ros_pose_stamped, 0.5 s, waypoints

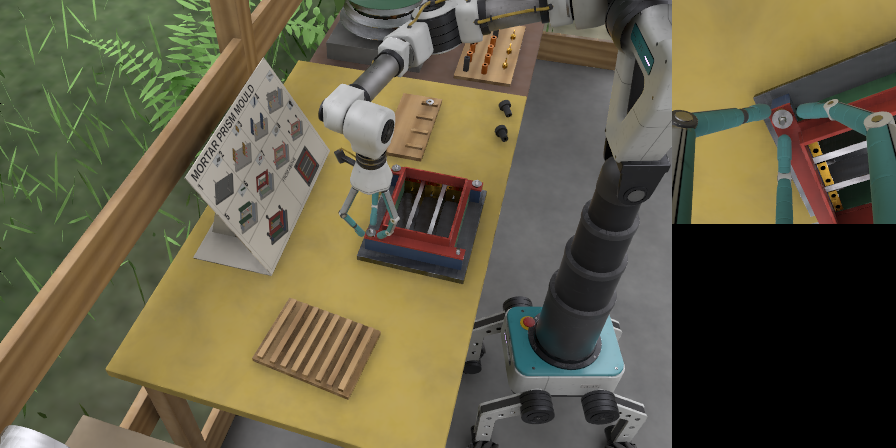R 535 58 74, 0 0 -100, -93 -36 0, 31, tips 0 -22 199, 19 11 199, -19 11 199. Base. Camera 536 1020 1166, 5 -67 -74, -100 -3 -4
pose: {position: {x: 0.5350, y: 0.0579, z: 0.0743}, orientation: {x: -0.825, y: 0.565, z: 0.000, w: 0.001}}
gripper: {position: 0.0313}
thumb: {thumb_x: 0.0000, thumb_y: -0.0222, thumb_z: 0.1989}
index: {index_x: 0.0191, index_y: 0.0110, index_z: 0.1991}
middle: {middle_x: -0.0187, middle_y: 0.0114, middle_z: 0.1989}
base: {forward: 0.0000, left: 0.0000, turn_left: 0.000}

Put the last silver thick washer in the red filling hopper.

pose: {position: {x: 0.5149, y: -0.0050, z: 0.1258}, orientation: {x: -0.820, y: 0.572, z: 0.000, w: 0.001}}
gripper: {position: 0.0352}
thumb: {thumb_x: 0.0000, thumb_y: -0.0242, thumb_z: 0.1999}
index: {index_x: 0.0211, index_y: 0.0120, index_z: 0.2001}
middle: {middle_x: -0.0207, middle_y: 0.0124, middle_z: 0.1999}
base: {forward: 0.0000, left: 0.0001, turn_left: 0.000}
